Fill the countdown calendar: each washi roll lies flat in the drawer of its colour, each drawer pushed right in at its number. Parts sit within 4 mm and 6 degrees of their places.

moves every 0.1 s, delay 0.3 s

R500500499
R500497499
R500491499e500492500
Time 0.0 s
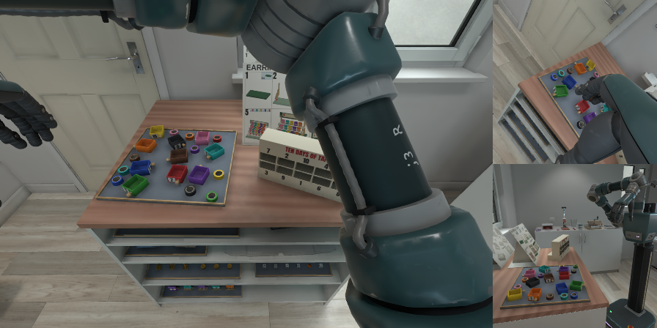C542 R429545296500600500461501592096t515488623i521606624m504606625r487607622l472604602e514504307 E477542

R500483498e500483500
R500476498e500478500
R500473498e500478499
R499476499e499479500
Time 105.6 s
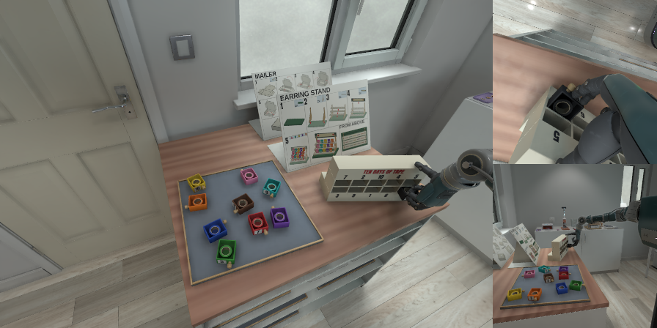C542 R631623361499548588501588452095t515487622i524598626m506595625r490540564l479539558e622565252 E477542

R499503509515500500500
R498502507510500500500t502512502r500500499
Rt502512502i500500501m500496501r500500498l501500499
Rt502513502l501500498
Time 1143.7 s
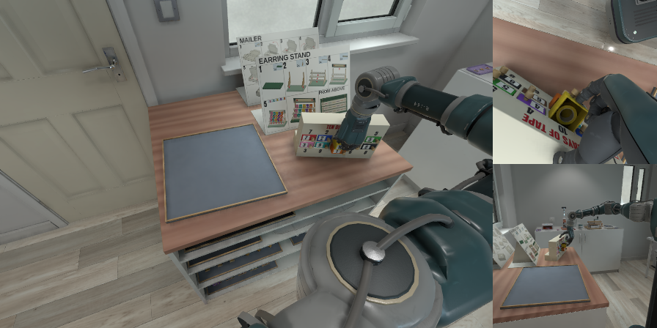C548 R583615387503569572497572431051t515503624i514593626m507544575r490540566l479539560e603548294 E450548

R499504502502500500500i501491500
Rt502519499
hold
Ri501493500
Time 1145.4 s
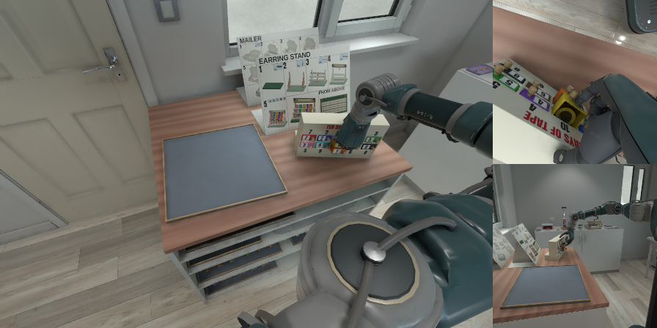C548 R583615388503561579498579439046t515505624i515588626m507544575r490540566l479539560e605548291 E450548

hold
hold
R500501501495501500500i500495500
R500498500490501500500t503515500i499496501
R500494501486500500500t504514500i500497501
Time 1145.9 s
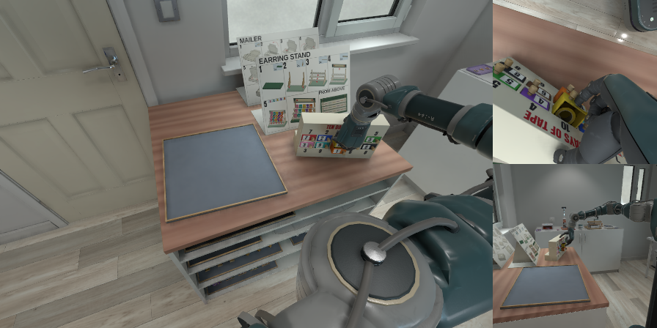C548 R583616388503559580498580441046t515505624i515588625m507544575r490540566l479539560e605549291 E450548

R500490501485500500500t505512500i500499501
R499488501486500500500t505510500i500502500
R499488500488500500500t504506500i500504499
R499492499493500500500t502501500i500504499
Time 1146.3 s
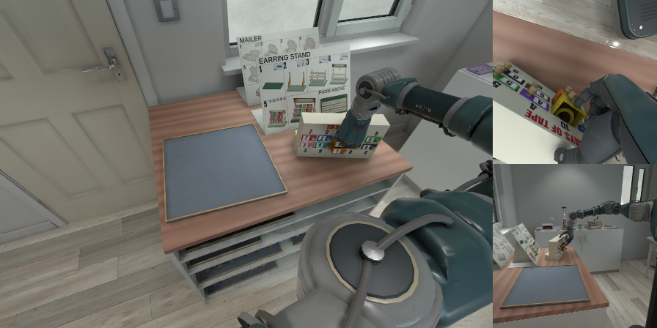C548 R583614388503568573498574432042t515508624i515586626m507544575r490540566l479539560e604548294 E450548

R498496498t498492500
R499499498499500500500t496488500
Rt496489500i500501500
hold
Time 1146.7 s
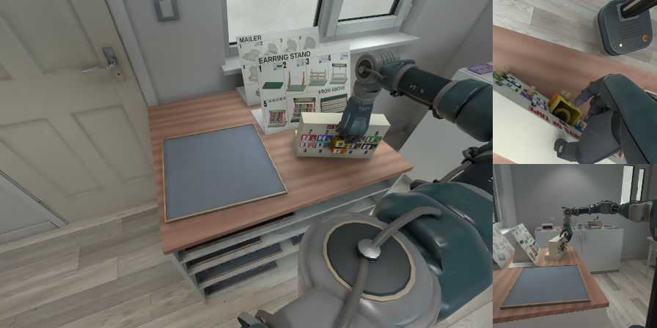C548 R583610387503579562498562421035t519516624i515589625m507544575r490540566l479539560e600547300 E450548

hold
hold
R499499499t500504500i500495500
R499499499499500500500
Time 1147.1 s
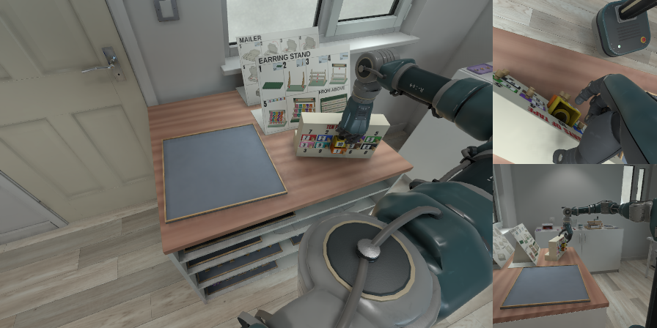C548 R583610387502579561497561421048t515504625i515591625m507544575r490540566l479539560e600547300 E450548

R499499499498500500500t500504500i500495500
Rt500504500i500495500
R499498499499500500500
R500498499498501500500t500503500i500497500
Rt500499500i500499500
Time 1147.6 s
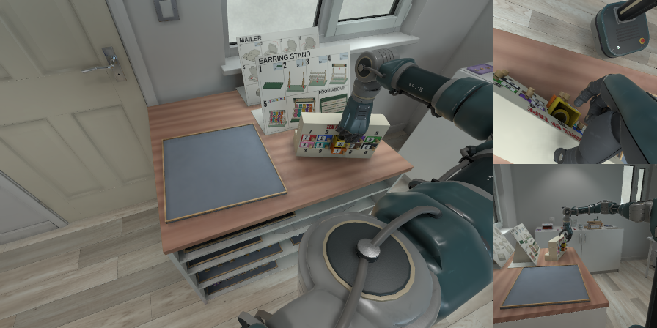C548 R583610387502580560497560420043t515507625i515586625m507544575r490540566l479539560e600547301 E450548

R499499499498500500500t500501500i500501500
hold
R499499499499500500500
R499499499499500500500
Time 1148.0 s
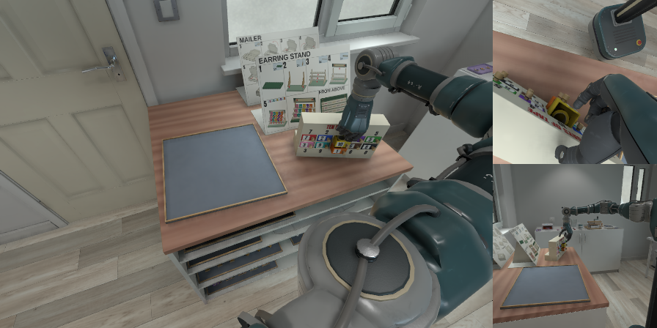C548 R583610387503581558497558419038t515510625i515582625m507544575r490540566l479539560e599547302 E450548

hold
hold
R499503499502500500500
R499508498504500500500e502505498
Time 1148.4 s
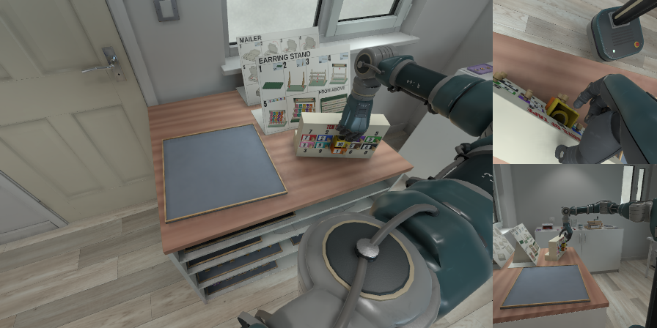C548 R583610387503583556497556417038t515511625i515583625m507544575r490540566l479539560e599547303 E450548

R500511497507500499500
R499513497510500499500
R499514497511500499500
R500515497510500500500
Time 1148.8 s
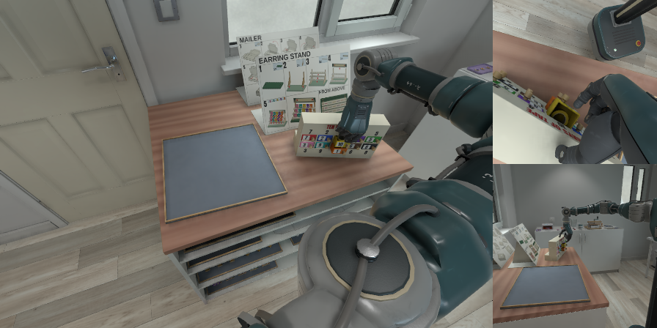C548 R583611387503581558497558419038t515511625i515583625m507544575r490540566l479539560e599547302 E450548

R500515498508500500500t501508500
R499513500506500500500t501512500
R499509501504500500500t501516500
R499505502503500500500t501519500
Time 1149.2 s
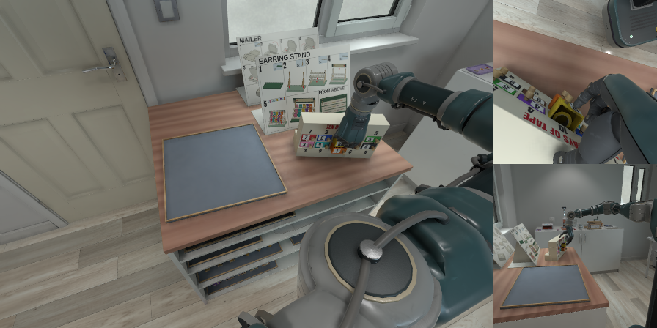C548 R583615387503571571497571429047t514501624i515583625m507544575r490540566l479539560e603548296 E450548

R500502502502500499500t501521500
R500501502501500499500t502522500
R499501502501500499500t502522499
R499502502502500500500t502523499i500497500
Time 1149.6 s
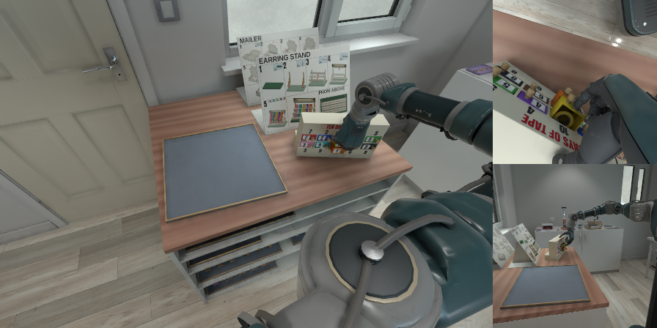C548 R583616388503563578497578437048t514500624i515583625m507544575r490540566l479539560e605548292 E450548

Rt502523499i500495501
Rt502523499i501493501
Rt502523498i501492500
Rt502524498i501490500
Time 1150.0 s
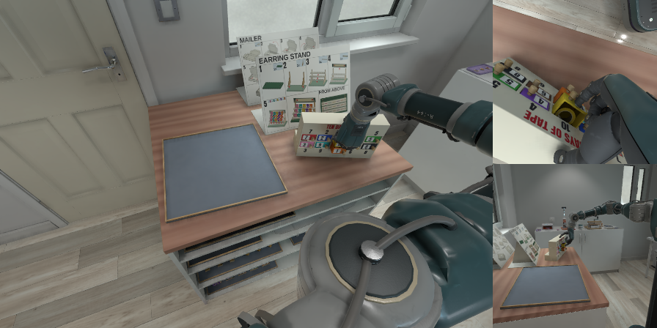C548 R583615388503560580498580440046t515505624i515588625m507544575r490540566l479539560e605547291 E450548

Rt502524498i501490500
R499504500500500499500t503525497i501490500
Rt503526497i501490500
Ri501490500
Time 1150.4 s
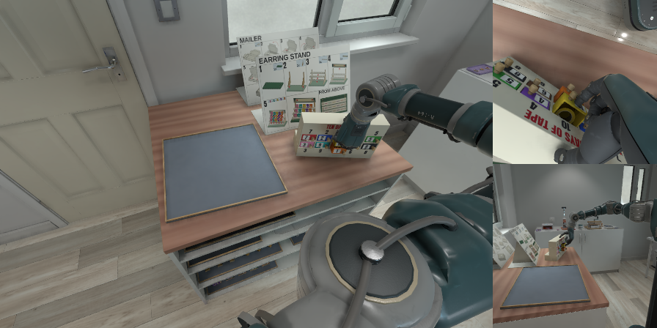C548 R583615389503559580497580441044t514506624i515587625m507544575r490540566l479539560e605547291 E450548

R500504500499500500500t502527497i500489500
R500504500500500500500
R499504501502500500500t502528497i500488500
R499505501504500500500i501488500
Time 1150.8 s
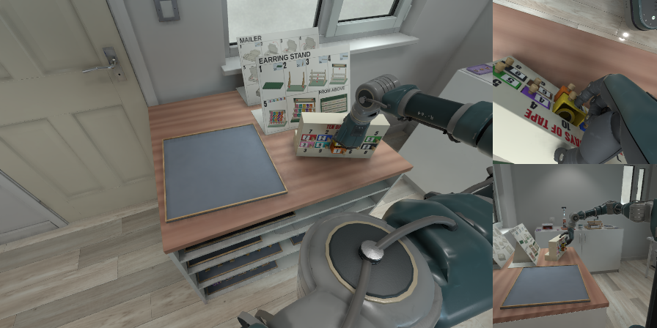C548 R583615389504559581498581441043t515507624i515586625m507544575r490540566l479539560e605547291 E450548

R499505501504500499500
R499505501504500499500i502487499
Rt503527496
Rt504527496
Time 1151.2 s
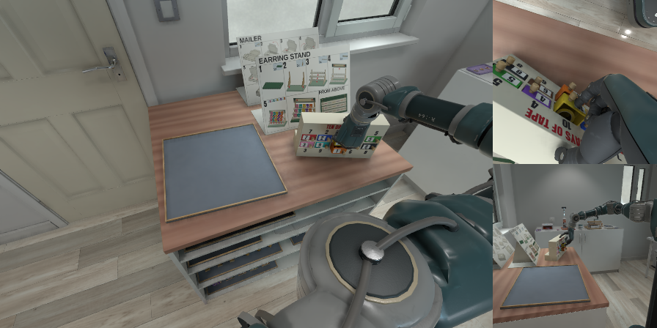C548 R583615389503556583498583444041t514508624i514585625m507544575r490540566l479539560e605548290 E450548

Ri501488500
hold
R500505500500500500500t504527496i501487500
R500505501502500500500t504527496
R500505501503500500500e501506498
